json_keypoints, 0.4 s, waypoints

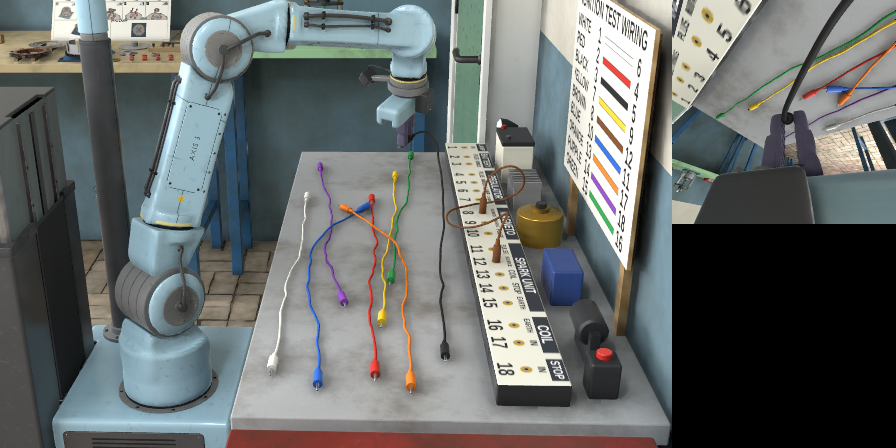R 463 248 133, 0 21 -98, -47 -86 -19, 10. Base. Camera 412 -1302 597, -5 92 -38, 100 4 -1
{"arm": {"points": [463.3, 222.3, 249.8, 470.2, 261.1, 135.4, 455.9, 234.9, 129.7]}, "base": [0.0, 0.0, 0.000]}

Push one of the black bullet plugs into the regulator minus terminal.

{"arm": {"points": [459.3, 268.3, 269.1, 496.2, 290.6, 156.4, 489.2, 266.1, 152.2]}}
